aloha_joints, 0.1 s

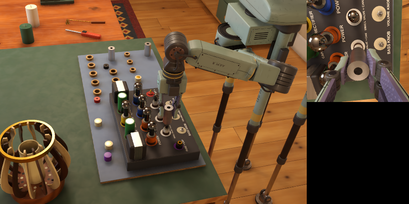R joints -95 109 69 101 66 106 84, 570 292 164, 0 0 -100, -99 12 0, 28. Torso joints 550. Base. Camera 881 1125 952, -22 -73 -65, -97 24 6
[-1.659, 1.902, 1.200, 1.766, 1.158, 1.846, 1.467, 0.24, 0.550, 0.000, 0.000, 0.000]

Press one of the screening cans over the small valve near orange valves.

[-1.667, 1.873, 1.226, 1.804, 1.186, 1.818, 1.456, 0.01, 0.550, 0.000, 0.000, 0.000]
